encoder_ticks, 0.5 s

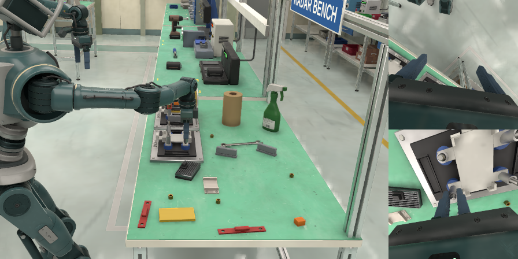R joints 84 21 -91 57 -93 84 -112, 599 -164 933, 0 0 -100, 53 85 0, 16. L joints -15 127 37 123 -51 84 -132, 328 256 1162, 0 0 -100, 0 100 0, 110. Torso joints 427. Base. Camera -235 -1491 1619, 51 77 -39, 84 -54 3
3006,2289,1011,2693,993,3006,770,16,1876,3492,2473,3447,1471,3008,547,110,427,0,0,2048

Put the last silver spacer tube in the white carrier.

2996,2287,1008,2691,987,2993,771,31,1876,3493,2473,3447,1471,3008,547,110,427,0,0,2048
